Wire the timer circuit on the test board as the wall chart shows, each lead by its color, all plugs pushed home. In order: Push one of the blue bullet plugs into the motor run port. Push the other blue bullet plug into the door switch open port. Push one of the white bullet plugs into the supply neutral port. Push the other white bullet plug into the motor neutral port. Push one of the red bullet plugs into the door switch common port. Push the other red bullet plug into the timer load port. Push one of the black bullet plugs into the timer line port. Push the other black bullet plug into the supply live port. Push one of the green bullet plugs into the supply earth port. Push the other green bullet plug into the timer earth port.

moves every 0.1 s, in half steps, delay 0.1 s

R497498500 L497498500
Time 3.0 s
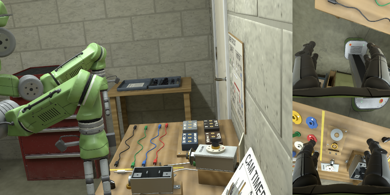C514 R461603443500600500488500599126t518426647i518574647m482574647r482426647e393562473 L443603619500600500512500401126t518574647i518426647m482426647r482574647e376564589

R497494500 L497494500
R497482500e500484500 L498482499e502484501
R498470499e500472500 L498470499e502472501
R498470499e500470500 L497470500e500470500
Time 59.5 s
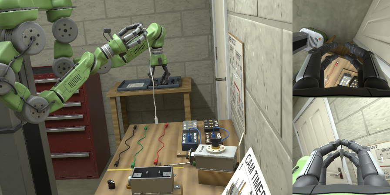C514 R496520610586456525539526412000t518494646i518507646m482513646r482489646e393574541 L510591674498600509598500520016t518516647i518484647m482484647r482517647e442555650

R512536591507464508500
R510556570510468513500
R507574545515474521500
R502584507517486527500
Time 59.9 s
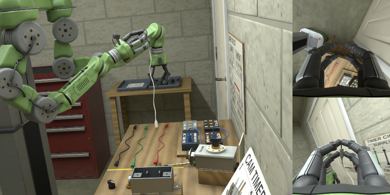C514 R498531626583462541554537425000t518494646i518507646m482513646r482489646e397578545 L510591674498600509598500520016t518516647i518484647m482484647r482517647e442555650

R495582476519498531500
R490574450516510532500
R488560436515518531500
R486550428513522530500
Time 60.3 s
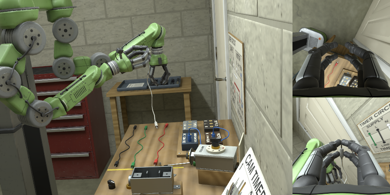C514 R497547617591476533540557429000t518494646i518507646m482513646r482489646e391578539 L510591674498600509598500520016t518516647i518484647m482484647r482517647e442555650

R487544423514524528500
R487540420513526527500
R485536419513528527500
R483536418510530527500
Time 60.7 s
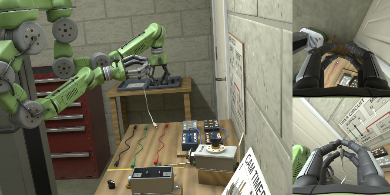C514 R495557601599493515515570430000t518494646i518507646m482513646r482489646e386575532 L510591674498600508598501520016t518516647i518484647m482484647r482517647e442555650

R485534416510530527500
R485532416510530527500
R485532416510530527500
R486534418510528527500
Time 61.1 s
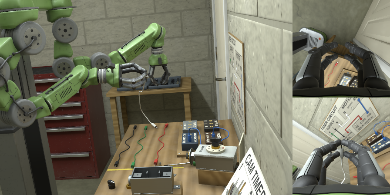C514 R492565583599513495487575435000t518494646i518507646m482513646r482489646e382572527 L510591674498600509598500520016t518516647i518484647m482484647r482517647e442555650

R487534420510528527500
R487534423510528527500
R489534427511528528500
R491536431511528528500
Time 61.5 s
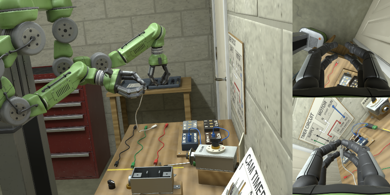C514 R489573567592533478460574446000t518494646i518507646m482513646r482489646e379569527 L510591674498600509598500520016t518516647i518484647m482484647r482517647e442555650

R490536436510526530500
R490538440510524530500
R492536444513524530500
R494538448513522530500
